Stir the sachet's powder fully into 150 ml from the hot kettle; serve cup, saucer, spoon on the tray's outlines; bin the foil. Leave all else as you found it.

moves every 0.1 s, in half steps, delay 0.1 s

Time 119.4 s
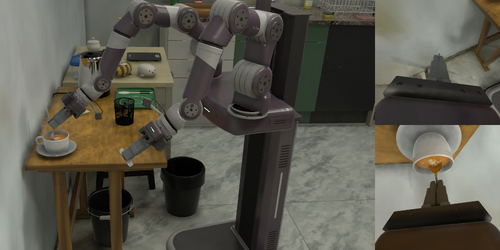C525 R388667601428562469539500408006e464573636 L462654526423562485526553581000e533557556

R529498518
R533498500
R529498485
R515498472
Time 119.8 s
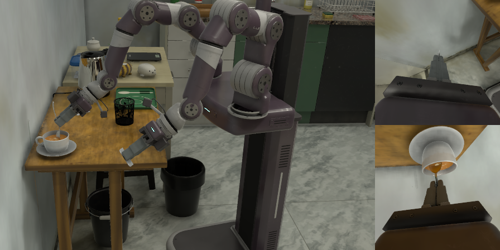C525 R393667604428562469539500408006e466570637 L462654526423562485526553581000e533557556

R502498468
R484498475
R472498485
R469498502
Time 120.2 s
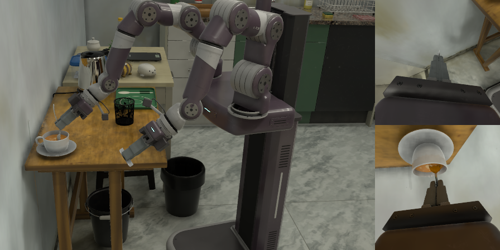C525 R393667598428562469539500408006e467571634 L462654526423562485526553581000e533557556

R474498518
R488496530
R502498535
R519498528
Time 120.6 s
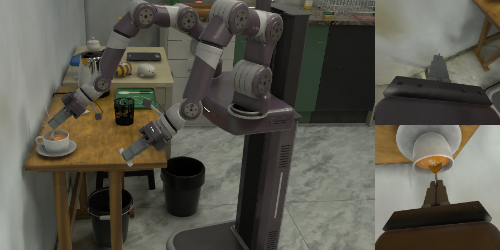C525 R388667602428562469539500408006e464572637 L462654526423562485526553581000e533557556

R529498518
R535498500
R529498485
R517498473
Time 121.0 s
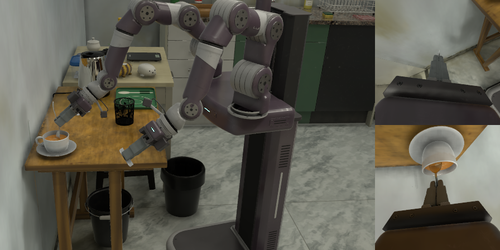C525 R392667604428562469539500408006e466570637 L462654526423562485526553581000e533557556

R500498467
R484498475
R472498485
R469498502
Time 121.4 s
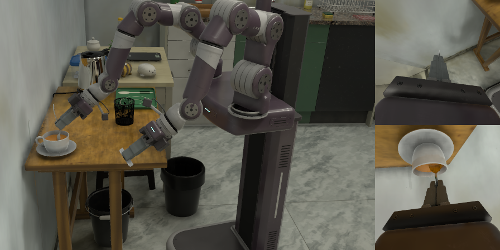C525 R392667598428562469539500408006e466572634 L462654526423562485526553581000e533557556

R474498518
R487496528
R502498535
R519498530
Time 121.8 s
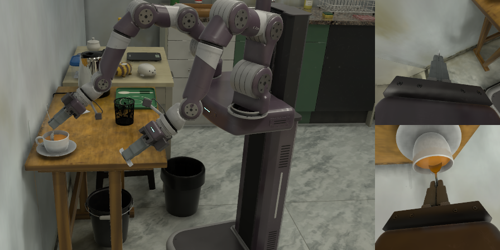C525 R388667602428562469539500408006e464573637 L462654526423562485526553581000e533557556

R529496518
R535498500
R529498485
R517500473
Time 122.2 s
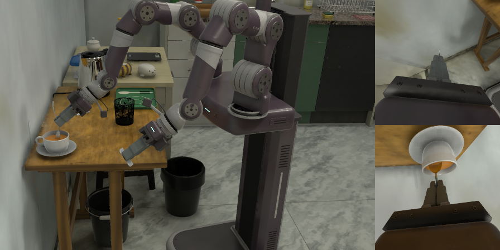C525 R393667604428562469539500408006e467570637 L462654526423562485526553581000e533557556

R502498466
R485498473
R472498485
R469498502
